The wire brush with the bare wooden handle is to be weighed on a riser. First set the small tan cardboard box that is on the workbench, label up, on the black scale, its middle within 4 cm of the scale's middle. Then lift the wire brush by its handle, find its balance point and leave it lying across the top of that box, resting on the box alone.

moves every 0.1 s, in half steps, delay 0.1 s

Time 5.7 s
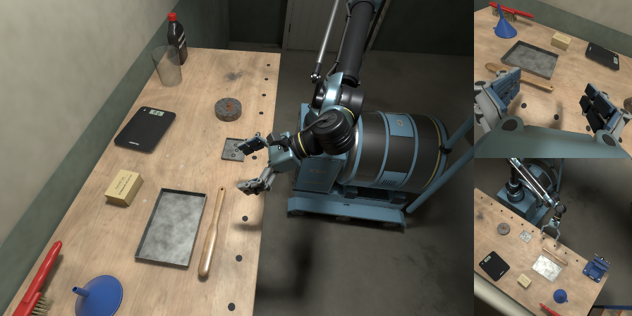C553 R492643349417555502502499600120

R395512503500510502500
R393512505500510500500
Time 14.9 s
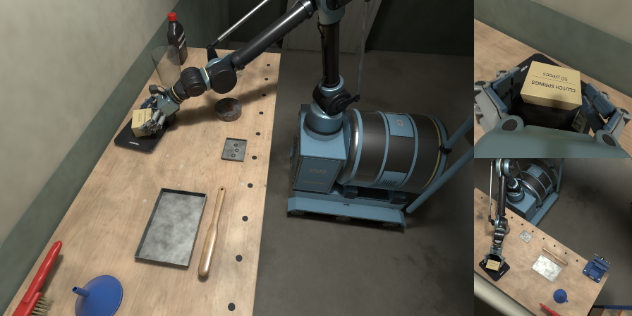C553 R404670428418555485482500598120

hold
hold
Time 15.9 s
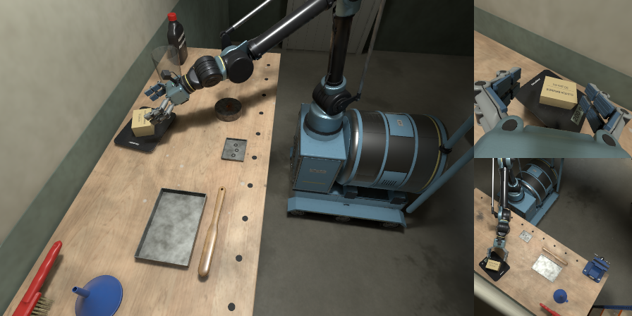C553 R417649420410537479478500597120

R538482452490494536500
R536484455492492534500
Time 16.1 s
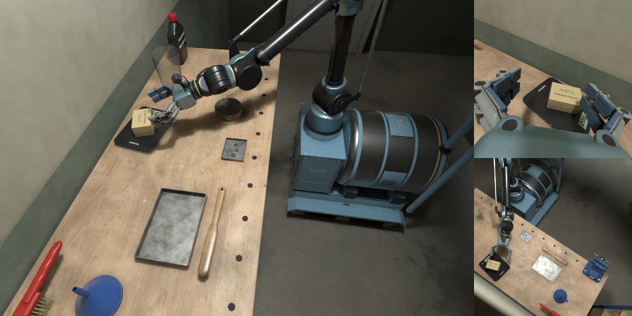C553 R421647415406524476476501597120

R533488459493490528500
R530490462492488522500
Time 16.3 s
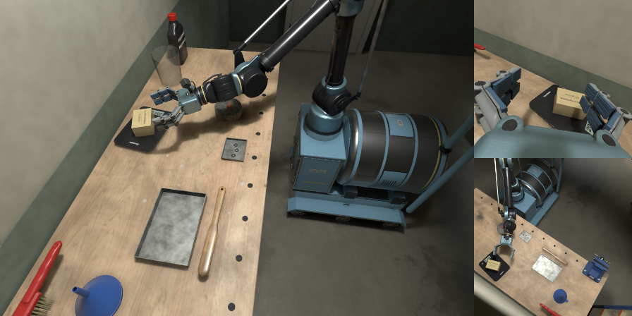C553 R425646410405513472472500596120

R526490467493488520500
R528492464495486515500
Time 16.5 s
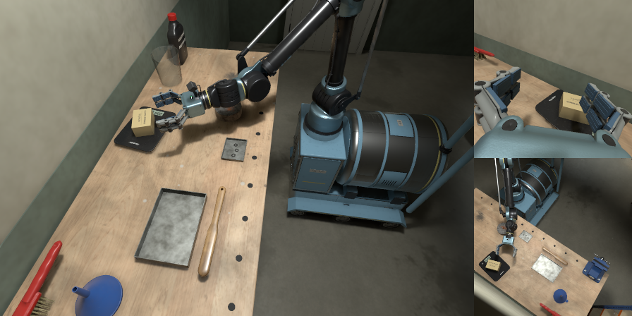C553 R427645407405506468468501595120

R532494462496482511500
R531492460497480507500
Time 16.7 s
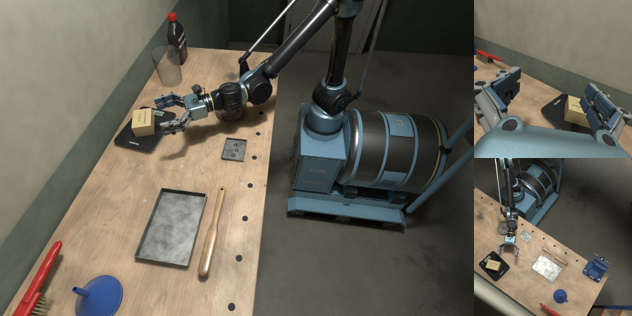C553 R431645402408501460460501592120

R533492457499478504500
R543492445502472500500
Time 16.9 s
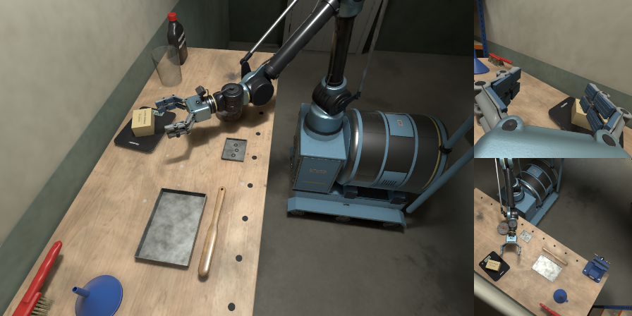C553 R434644398411500455455501589120

R555496433503464495500
R559498432506464491500
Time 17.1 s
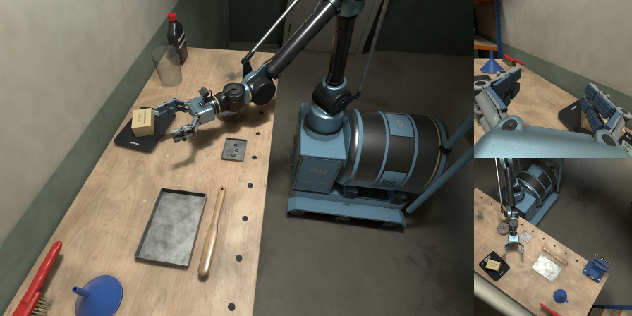C553 R440644390417502444444500583120

R557502435510464486500
R557504435514466485500
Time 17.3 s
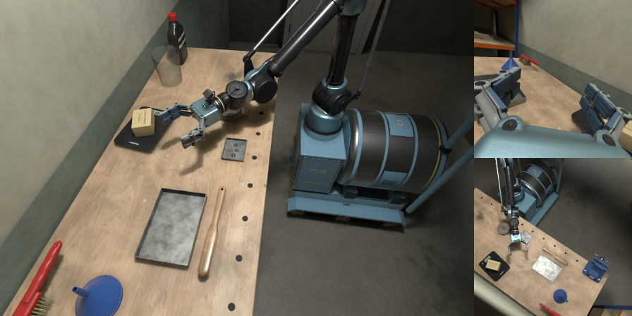C553 R447645382428510432431501573120

R557508435518468485500
R558512437519470484500
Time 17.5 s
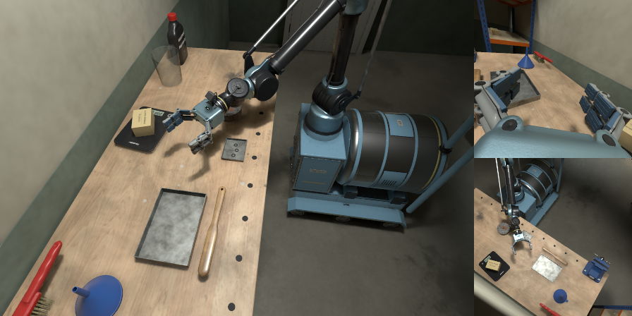C553 R452645376434516426425500567120

R556514441519470484500
R555516443521470484500
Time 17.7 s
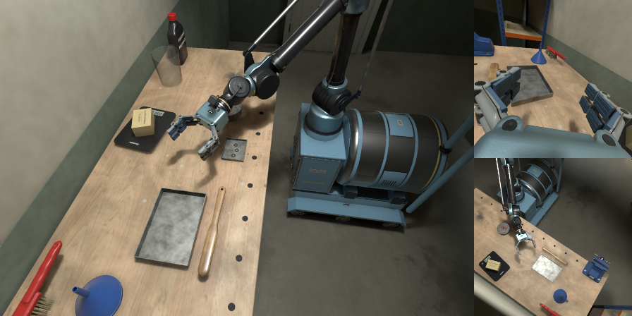C553 R459648369446528420417500556120

R555518443524470485500
R555520445524470487500
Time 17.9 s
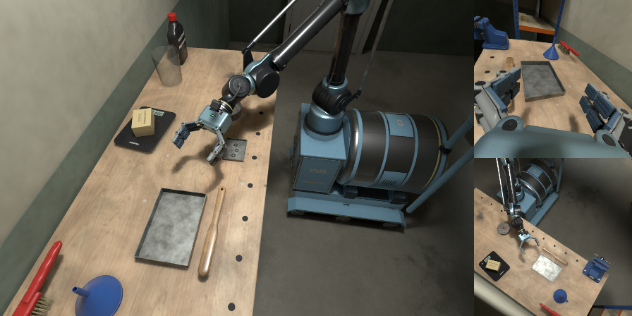C553 R464650364454535419413500549120

R553520446523470490500
R551520446521470490500
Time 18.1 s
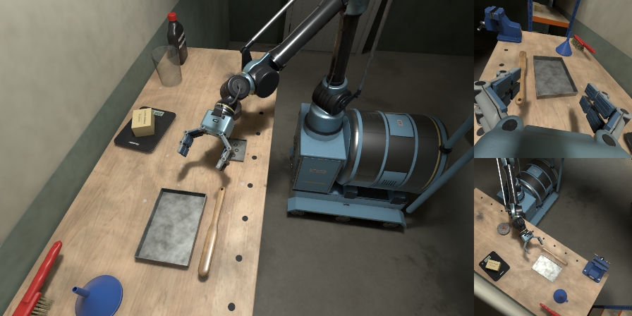C553 R469652358464544418408500540120

R550520450519470492500
R544516453515472495500
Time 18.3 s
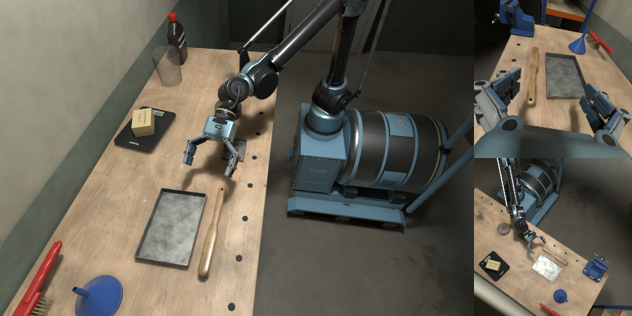C553 R475655353475551418404500530120

R539514458510476498500
R532514466504484499500
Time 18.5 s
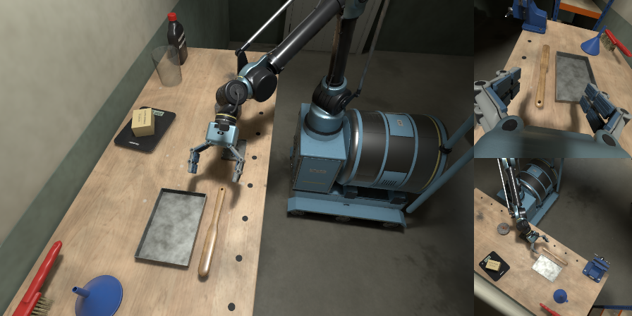C553 R480657348483555418402499519120

R526512473502490500500
R514504485
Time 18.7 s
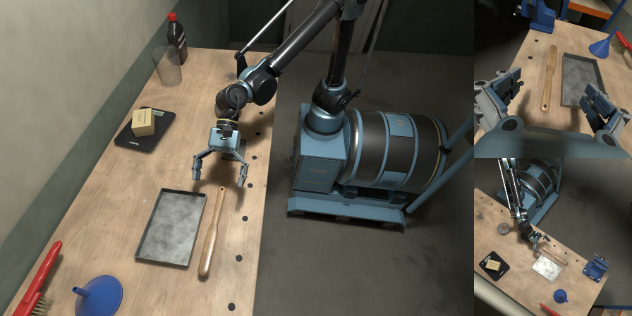C553 R481658346485555418402499517120

hold
R502498500
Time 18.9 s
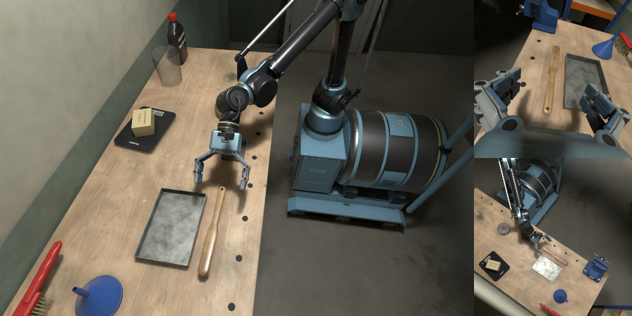C553 R482658345486555418401499517120

hold
R502500500498500500460
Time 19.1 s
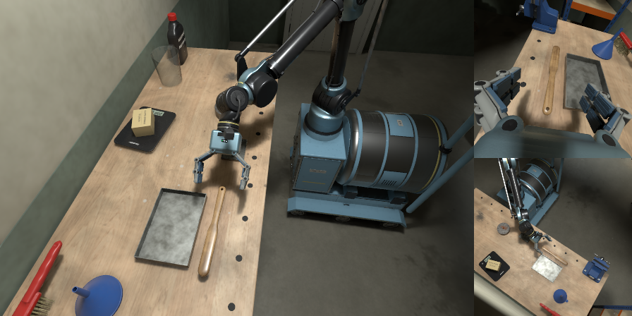C553 R482659345486555418401500517120

R501512496500500500460
R501524492500498500460
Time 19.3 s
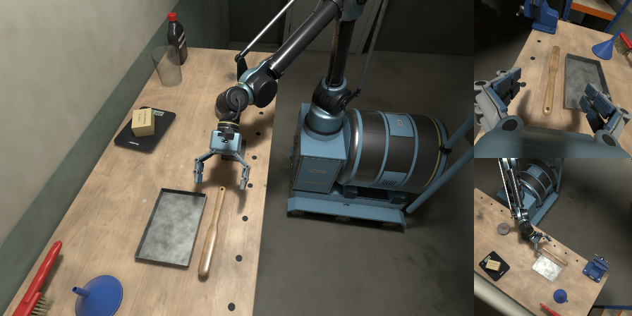C553 R482660345486555418401500517108

R500528488500498500460
R498530490500500500460
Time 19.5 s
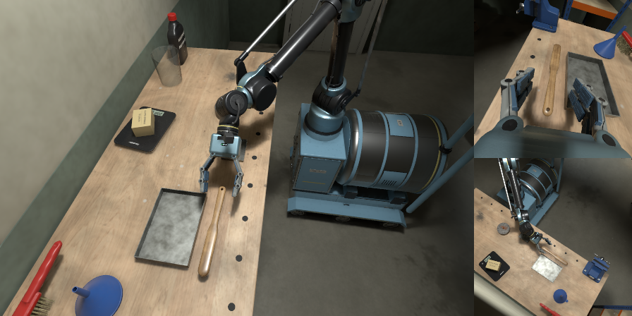C553 R481663344487555417401500516068

R500530490500500500473
R500530490
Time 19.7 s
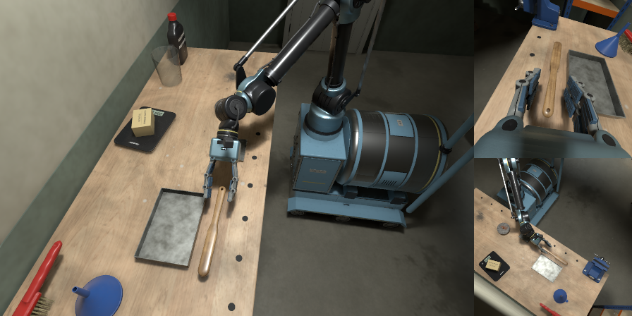C553 R481667343487555417401500516040

R500530490
R500530490
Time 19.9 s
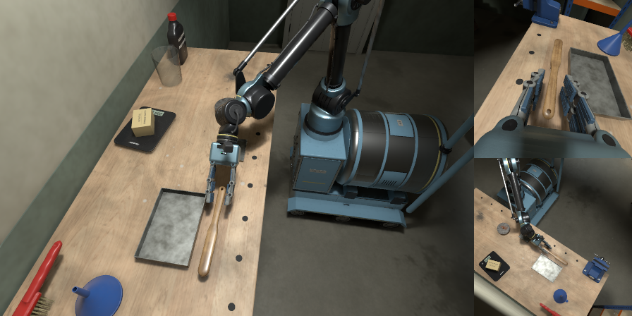C553 R481670342487555417401500516041

R498526490
R499522492
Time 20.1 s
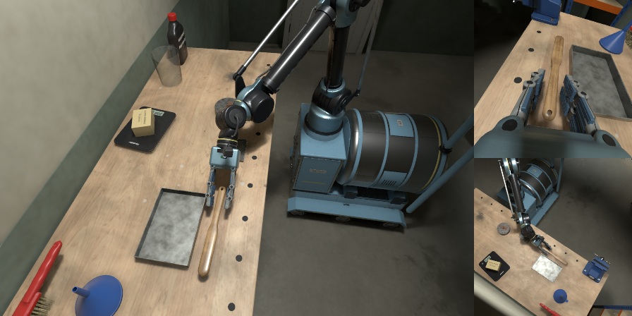C553 R480673341487555417401500516041

R501514496
hold
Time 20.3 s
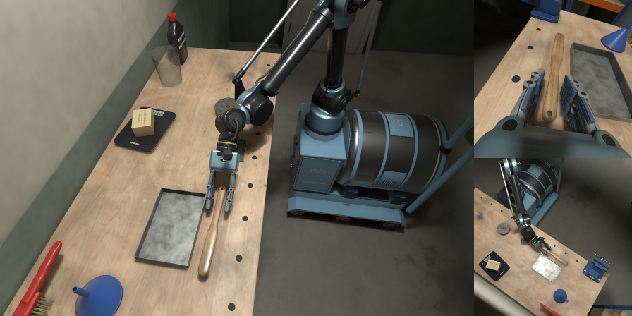C553 R480675340487555417401500516041

hold
hold
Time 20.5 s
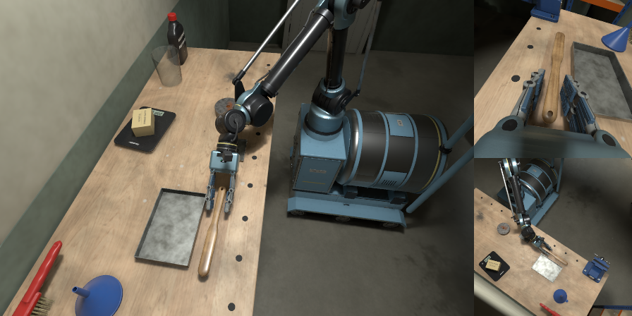C553 R480675340487555417401500516041

R502496500500500498460
hold
